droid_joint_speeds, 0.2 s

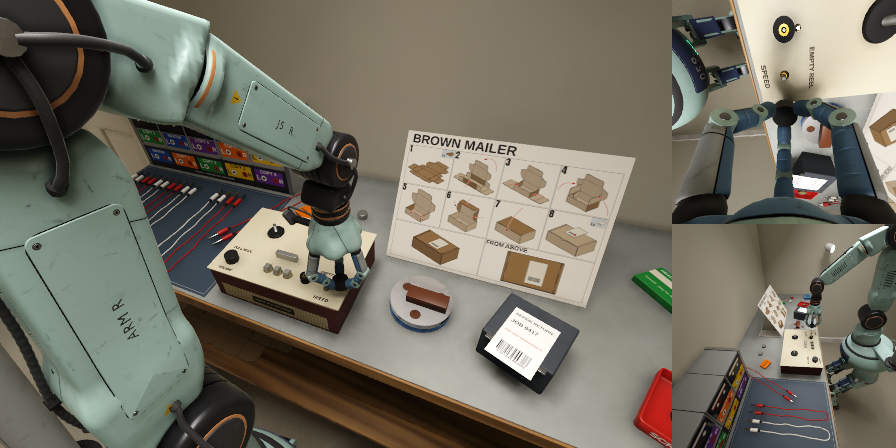R joints 13 -9 133 2 46 27, 274 -69 962, -1 -1 -100, 75 -66 0, 23, tips 0 -19 146, 18 10 146, -17 10 146. Torso joints 210. Base. Camera -108 -242 1454, 69 31 -65, 33 -94 -8

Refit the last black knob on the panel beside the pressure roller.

[-0.42, 0.01, 0.05, -0.12, -0.10, 0.12, 0.94, 0.000, 0.000, 0.000, 0.000, 0.000, 0.000, 0.000, 0.000, 0.000, 0.000, 0.000, 0.000, 0.00]
